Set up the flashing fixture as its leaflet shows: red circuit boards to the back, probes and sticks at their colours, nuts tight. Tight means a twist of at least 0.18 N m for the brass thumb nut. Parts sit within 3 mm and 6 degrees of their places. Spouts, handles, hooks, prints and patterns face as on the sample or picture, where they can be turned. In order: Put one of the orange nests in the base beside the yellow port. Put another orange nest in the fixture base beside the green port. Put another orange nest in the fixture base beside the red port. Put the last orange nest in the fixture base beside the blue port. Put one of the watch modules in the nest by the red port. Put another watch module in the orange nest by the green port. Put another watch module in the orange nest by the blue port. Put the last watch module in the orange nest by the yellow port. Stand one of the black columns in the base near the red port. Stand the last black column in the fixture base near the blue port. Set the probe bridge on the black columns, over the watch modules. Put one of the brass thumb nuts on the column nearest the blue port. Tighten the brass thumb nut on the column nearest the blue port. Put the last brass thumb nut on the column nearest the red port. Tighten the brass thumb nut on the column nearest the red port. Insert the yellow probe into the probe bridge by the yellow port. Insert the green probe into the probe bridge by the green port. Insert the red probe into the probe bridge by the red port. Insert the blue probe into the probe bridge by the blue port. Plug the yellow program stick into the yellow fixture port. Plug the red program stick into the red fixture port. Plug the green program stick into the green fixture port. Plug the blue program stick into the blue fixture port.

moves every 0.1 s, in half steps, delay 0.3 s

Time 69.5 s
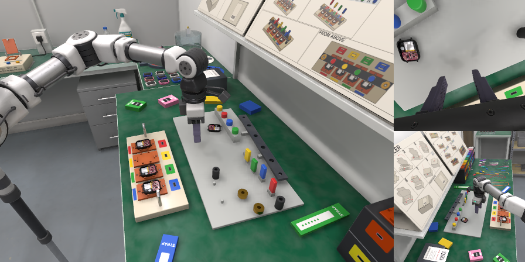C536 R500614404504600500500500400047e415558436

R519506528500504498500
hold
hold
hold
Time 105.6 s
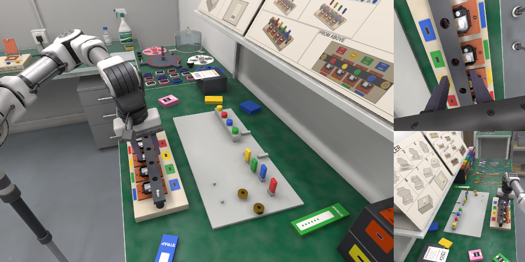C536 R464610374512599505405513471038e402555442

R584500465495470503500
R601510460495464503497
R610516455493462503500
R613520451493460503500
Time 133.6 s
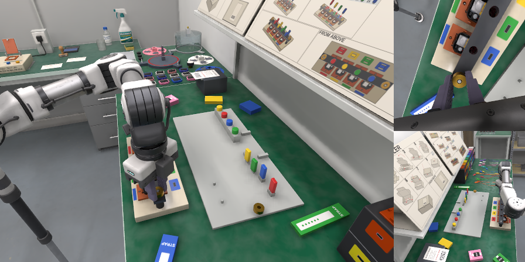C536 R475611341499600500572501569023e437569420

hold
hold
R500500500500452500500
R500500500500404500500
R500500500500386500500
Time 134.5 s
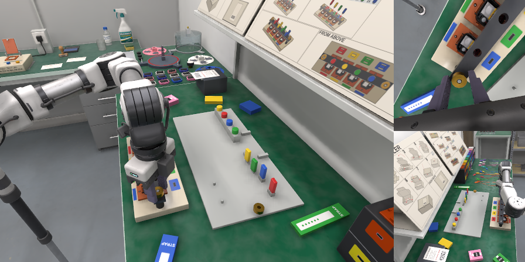C536 R475611341500600500524500597033e437565421

R500500500500386500500
R500500500500386498500
R500500500498386498500
R500500500498386500500
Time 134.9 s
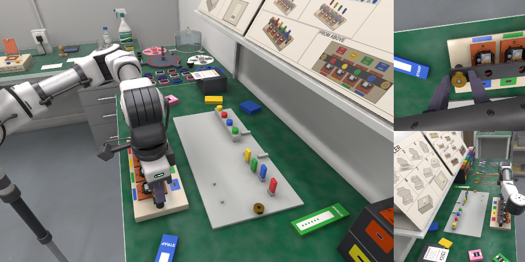C536 R475611341499600500442499582033e436560421

R500498500500386500500
R500498500500386500500
R500500500500386500500
R502500500498386498500
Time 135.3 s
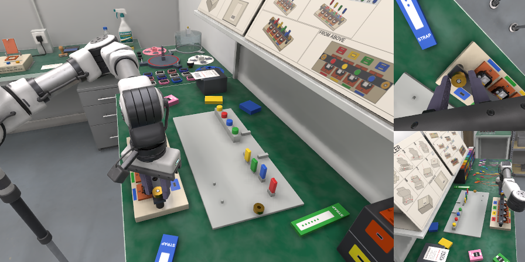C536 R475611341500600500400500510033e434553420

R500500500498386498500e492476497
R498500500500386500500e502504500
R500500500500386500500
R502500500498386500500e500500498
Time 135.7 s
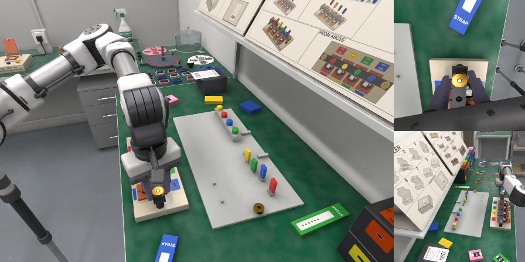C536 R475611341500600500427500431033e432547420

R500498500500386500500e502506502
R500500500500386500500
R500502500500394500481e502504498
R500500500500434498500e503520507
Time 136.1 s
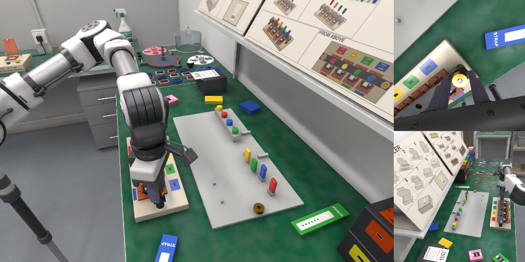C536 R475611341500600500504500400033e432548420

R500500500500476500500
R500500500500496500500
hold
hold
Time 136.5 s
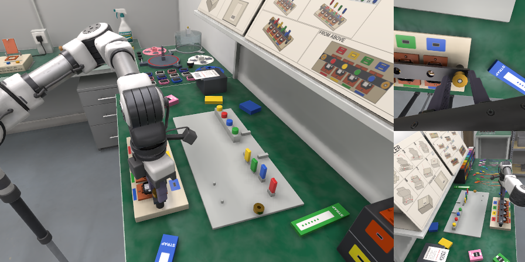C536 R475611341500600500561500421033e433549420

hold
hold
R500500500500550500500
R498500500500600500500
R498500500502618500500
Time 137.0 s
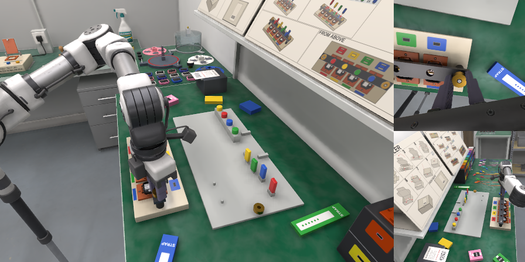C536 R475611341500600500562500421023e433549420

R498500502502618500500
R498500502502618500500e507536505
R498500502502620500500
R498500502502620500500
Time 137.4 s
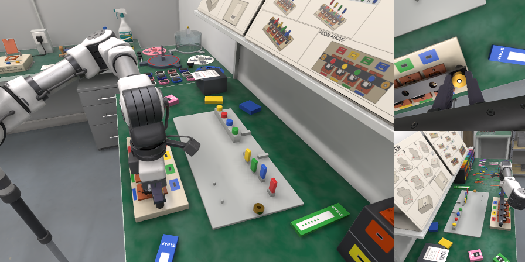C536 R475611341500600500497500400023e434555421

R498500502502620500500
R498500502502620500500
R498500502500618498500
R500500502500618498500
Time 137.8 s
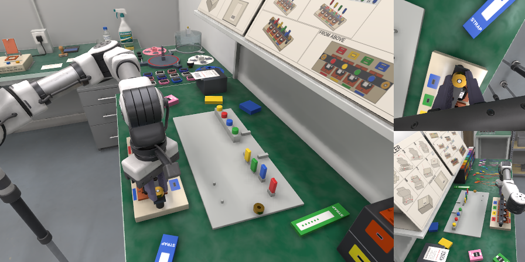C536 R475611341500600500420500440023e436562421

R500500502502620498500e507528497
R500500502502620498500e500504502
R500500502500618498500e496484501
R500500502500618498500
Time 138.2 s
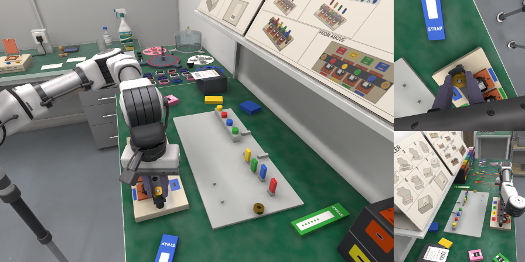C536 R475611341500600499403501525023e437567421

R500502502502620500500
R500500502502620500500e500498500
R500500500500616498500e495486503
R500502500500598498500
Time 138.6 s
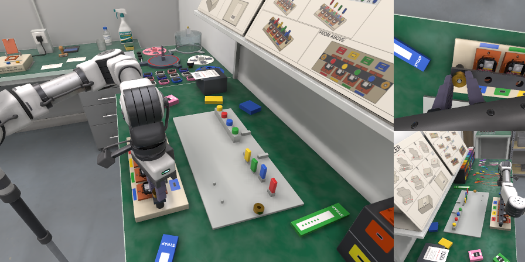C536 R475611341500600499459501591023e437567421

R500502500500576500500
R500502500502554500500
R500502500500536500500
R500502500500520500500
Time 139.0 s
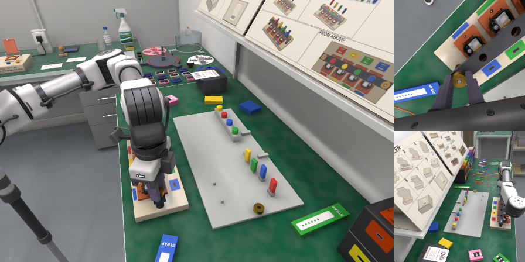C536 R475611341500600499535501594023e437567421

hold
hold
R500500500500504500510
R500500500500502500508
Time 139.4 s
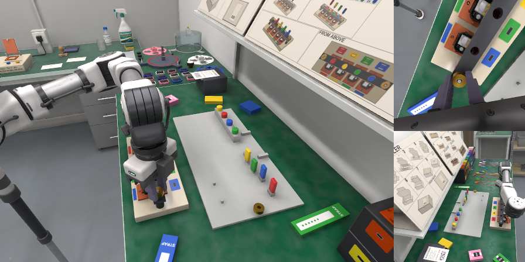C536 R475611341499600499554501584023e437567421

hold
hold
hold
R500500500500502500500
hold
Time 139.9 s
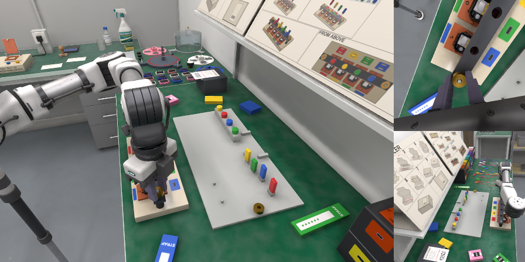C536 R475611341499600499554501584031e437567421

hold
R500496500
R500486500
R500474500500498500500
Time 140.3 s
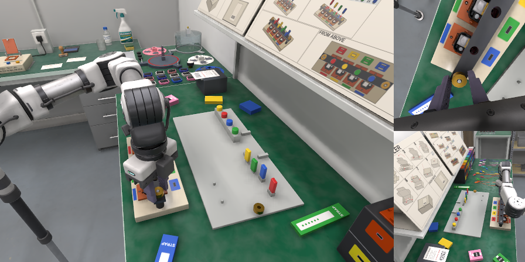C536 R475611341499600499555501583031e437567421

R504466499500494500500
R512464500500486500500e497460495
R522472500500470500500e496444491
R533482498500456500500e501454486
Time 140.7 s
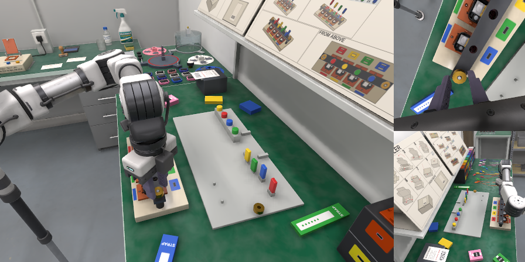C536 R475606341500600499554501584031e437565420

R545492496500442498500
R555502498500428498505
R560508497500420500500
R562512497500418500500
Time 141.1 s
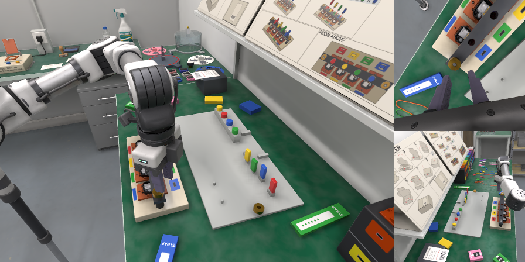C536 R482602340500600500525501597031e437555417

R562512495500418498500
R562514495498418498500
R562516497498416498500
R564516497500416498500
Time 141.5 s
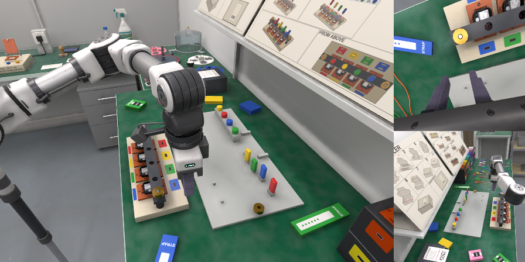C536 R495604340500600500465500593036e442553411

R564516497500418498500
R562518497498418498500
R562518497498416498500
R562518495498418498500
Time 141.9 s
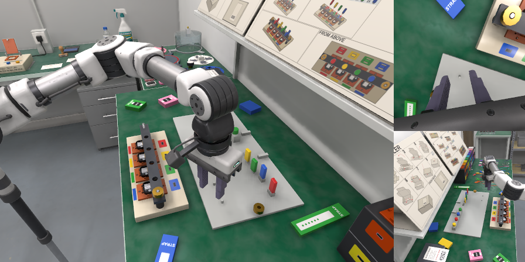C536 R509607339500600500416500555036e447553403

R556518496500426498500
R547518496500436498500
R537514499498452498500
R525510498498468498500
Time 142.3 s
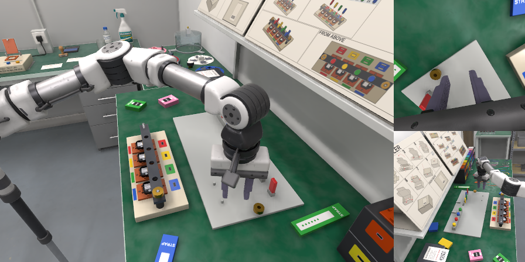C536 R522611338501600500400501497036e452555394

R512506500500482500500
hold
hold
R500498500
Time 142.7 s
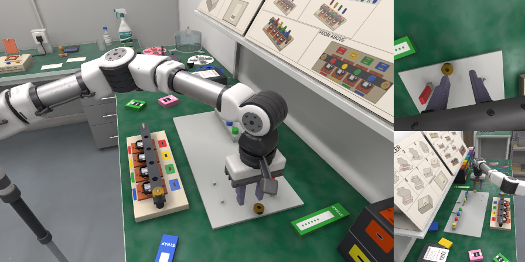C536 R528614338501600500404501471036e454556390

hold
hold
R508504499500492498500
R516508499500482498500
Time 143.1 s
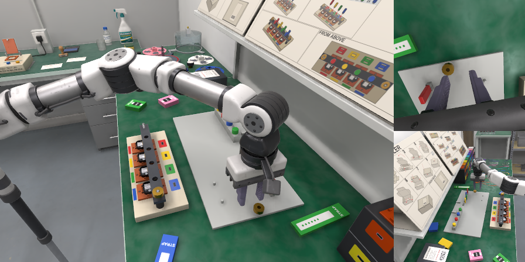C536 R528614338501600500404501470036e454556390

R521514498500472500500
R525518498500468500500
R520524500500476500500
R513530498500486502500
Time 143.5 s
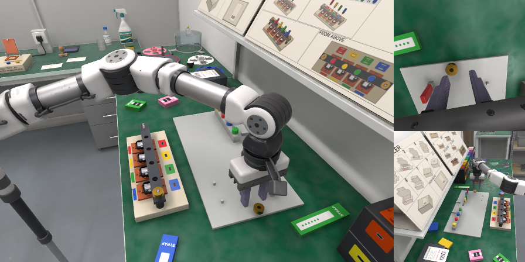C536 R531615338502600500409502459036e455557387

R506530501
R502526500500498500500
R500516500
R500506500
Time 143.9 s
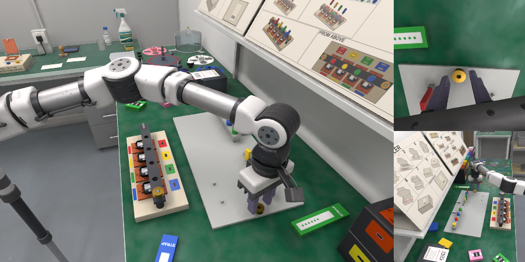C536 R534621338500600500415500448036e457561384

hold
R500500500500500500478
hold
hold
hold
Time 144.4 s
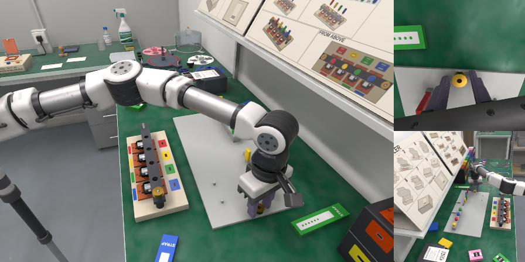C536 R534623338500600500415501447036e457562384

hold
hold
hold
hold
R498488502
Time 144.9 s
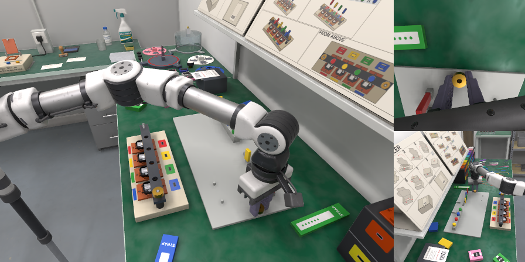C536 R534623338500600500415501447023e457562384

R495476505500498500500
R481466517500488500500
R466462532498478500500
R444460553498468500500
R427464568498458502500
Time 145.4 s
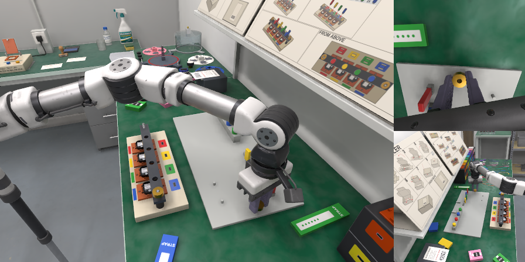C536 R532619339501600501417501444023e456559386

R415468578500452502500
R410472581500448502500
R408476583500448502500e420476593
R409476585498448502500e414488590
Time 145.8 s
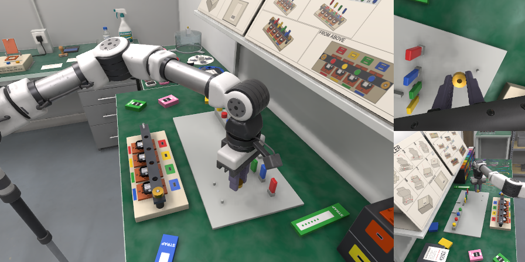C536 R517611353501600500437501423023e444550406

R409478585498446502500e410494583
R407478585500446502500e406506578
R407478585500446502500e400500569
R409478587500446502500
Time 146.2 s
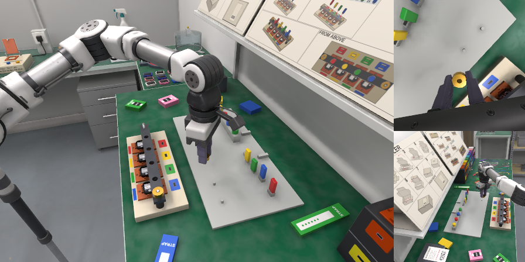C536 R497606371501600500471500404023e426546425

R409480585500448502500e389492551
R408482583500448502500e389516549
R410488583500448502500e387516540
R414494580500450502500
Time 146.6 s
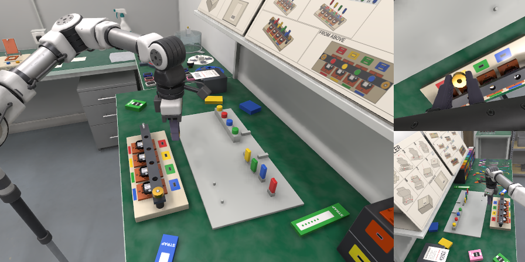C536 R477601389501600500511500401023e402545438

R429502566500458502500
R446514551500468502500
R468524533500480500500
R483528515500490500500
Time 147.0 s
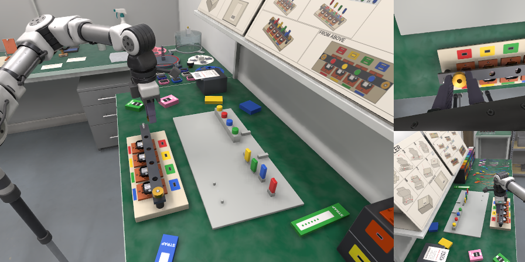C536 R459600405500600500545500411023e379547445

R495518505
R500506502
hold
hold
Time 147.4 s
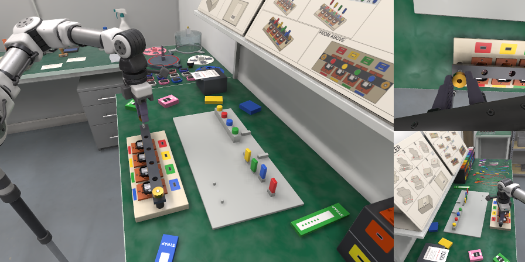C536 R454605409500600500554500416023e372549446

R498506498
R499512496500500498500
R499512496
R500510498
R500514500
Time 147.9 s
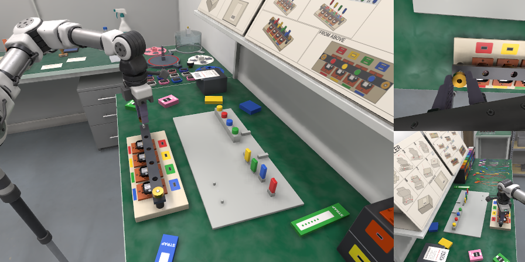C536 R454606409501600500554500416023e372549446

R500516500
R500512500
R500508500
hold
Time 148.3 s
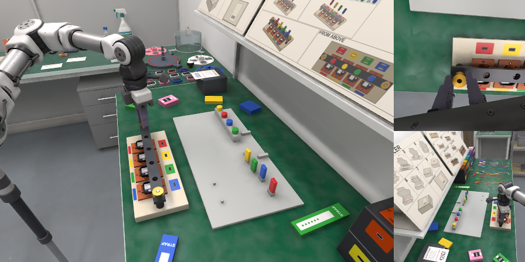C536 R454609409501600500554499416023e372551446

hold
R500506500500550500500
R500506498500598500500
R500506498500616500500
R500506498500620500500
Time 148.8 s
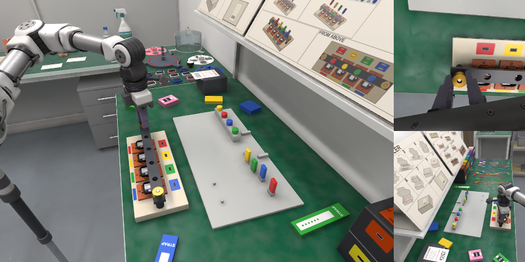C536 R454609409501600500550499413023e372552447

R500506498500620500500e504542509
R498506500500620500500
R498506500500620500500
R498506500500620500500
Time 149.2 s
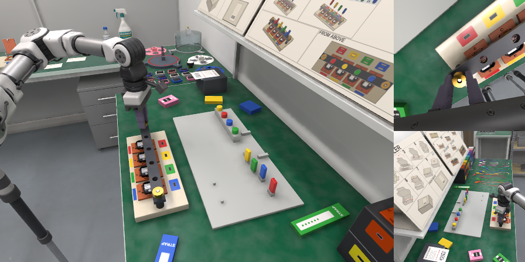C536 R454610409501600499467499406023e374560448

R498506500500620500500
R500506500500620498500e500504500
R500506500500618498500
R500506500500618500500e502504500
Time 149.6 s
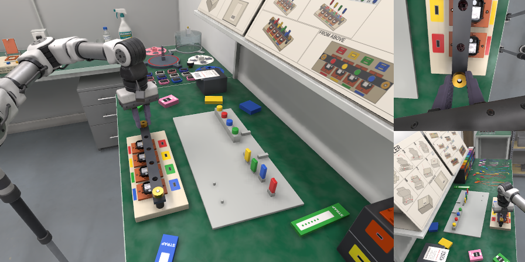C536 R454610408500600498406500466023e375566449

R500506502500620500500e496490499
R500506502500620500500
R500506502500620500500e504510501
R500506502500620500500e498494500
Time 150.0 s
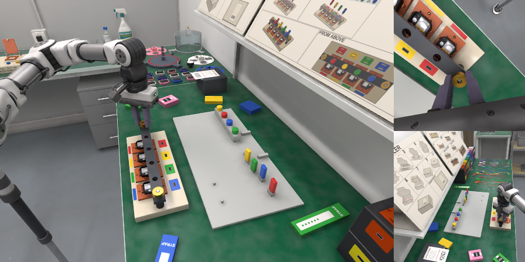C536 R454610409499600499414500551023e375565449

R500506502500620500500
R502506500500612500510e502512502
R502506500500570500500
R502506500500526500500
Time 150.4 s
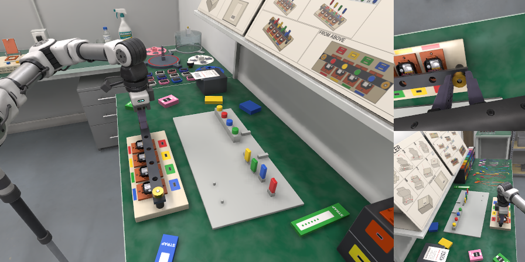C536 R454610409499600499486501599023e375565449

hold
hold
hold
hold
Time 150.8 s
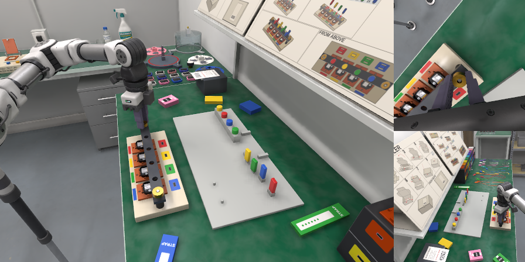C536 R454610409499600500528501596033e376566449

hold
R500500500500454498500
R500498500502406498500
R500498500502388500500
R500500500500388500500
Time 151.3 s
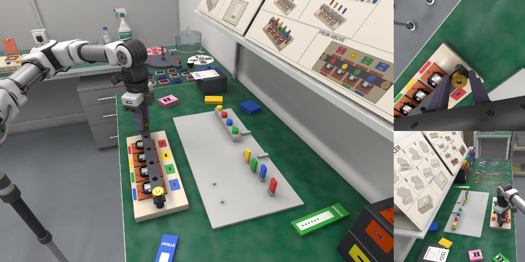C536 R454610409499600500524501597033e375566449

R500500502500388498500
R500498502500388498500
R500500500500386498500
R500500500500386500500
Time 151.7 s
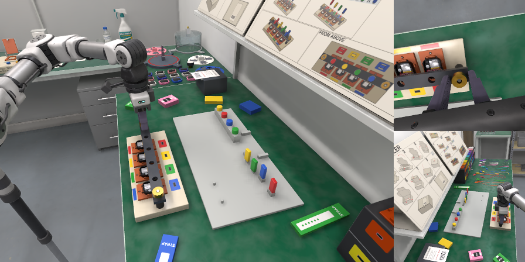C536 R454610409499600500445500583033e374559448

R500500500500388500500e492458490
R500498500498388498500
R500498500500388498500
R500500500500388500500e497484495
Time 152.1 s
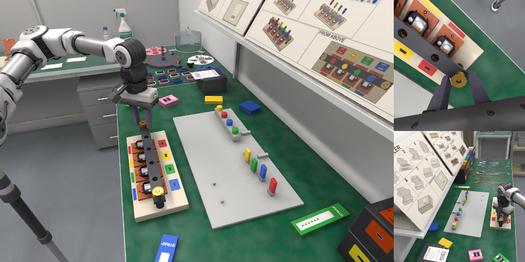C536 R454610409499600500401499513033e373552446

R500500500500388500500e500500500
R500500500498386498500e496498499
R500500500500386498500e500504502
R500500500500388500500
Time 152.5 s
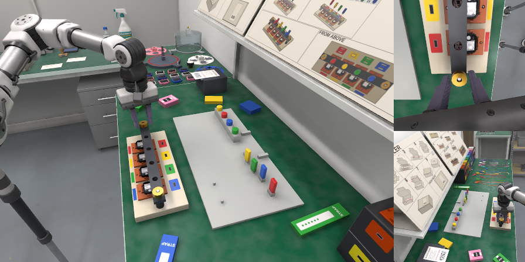C536 R454610409500600500424500435033e372547445

R500502498498388500500e500506502
R500500500500388500500e500502500
R500500500500388500500e500498500
R500500500500388500500e500500500
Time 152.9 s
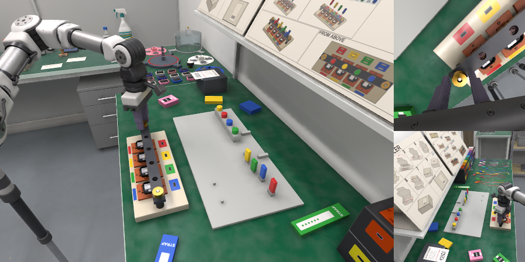C536 R454610409500600500498500400033e372547445

R500500500500386500500e498496500
R500500500500386500500e500506502
R500500500500388498500
R500500500500388498500e500506502
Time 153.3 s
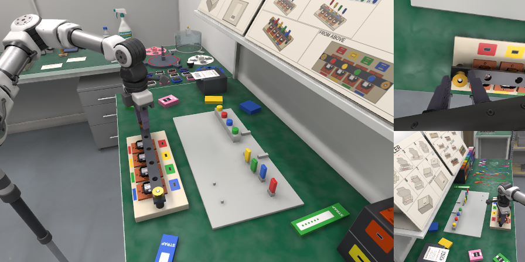C536 R454610409500600500574500432033e372547445

R500500500500388500500e502504502
R500502500500396500481
R500500500500434500500
R500498500500476500500
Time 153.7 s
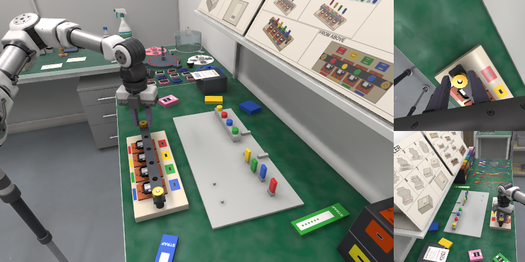C536 R454610409500600500599500511033e372547445

hold
R500500500
hold
hold
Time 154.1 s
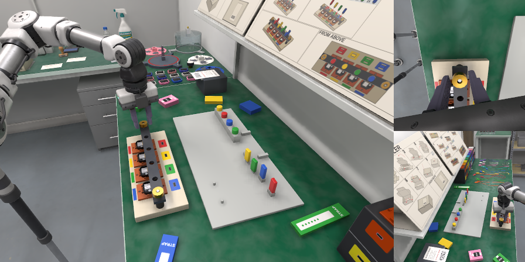C536 R454610409500600500587500548029e372544444

hold
R500500500500546500500
R500500500500594500500
R500500500500610500500e501544514
R500500500500610500500
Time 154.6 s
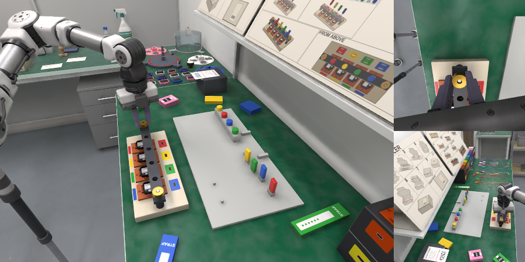C536 R454610409500600500589500545023e372545444

R498500500500612500500
R498500500500612500500
R498500500500612500500
R498500500500612500500e507538507
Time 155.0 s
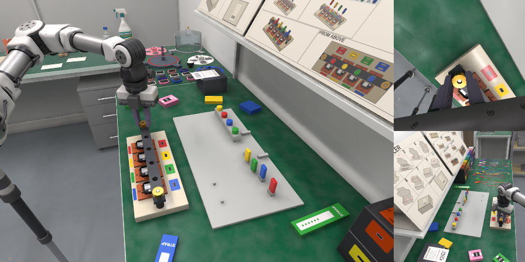C536 R454610409500600500594500465023e372554447

R496500499502612500500
R496500499502612500500
R496500499500612500500
R496502501500612500500
